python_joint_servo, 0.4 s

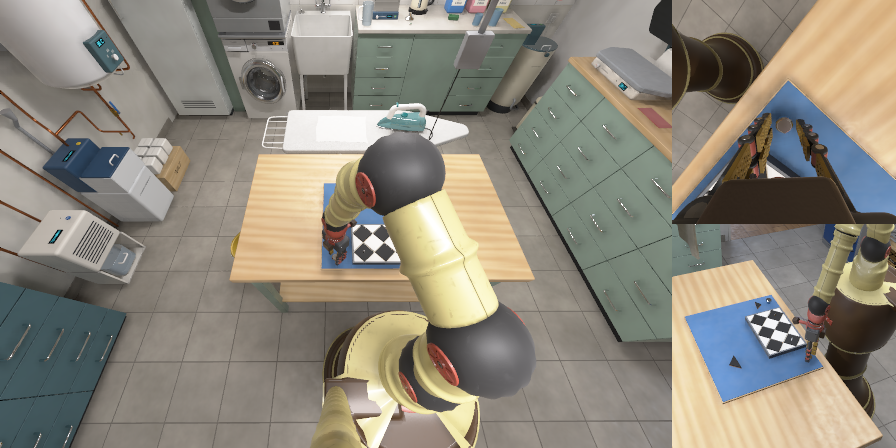R joints -26 10 45 104 0 21 -108, 424 193 930, 0 0 -100, 72 70 0, 40. Torso joints 333. Base. Camera 45 194 1808, 51 0 -86, 0 -100 0
arm.servo_j([-0.454, 0.168, 0.792, 1.807, 0.000, 0.371, -1.887])
arm.gripper.move(0.040)
torso.move(0.333)
base.move(0.000, 0.000, 0.000)

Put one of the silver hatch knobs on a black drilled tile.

arm.servo_j([-0.455, 0.179, 0.799, 1.801, -0.001, 0.360, -1.885])
arm.gripper.move(0.017)
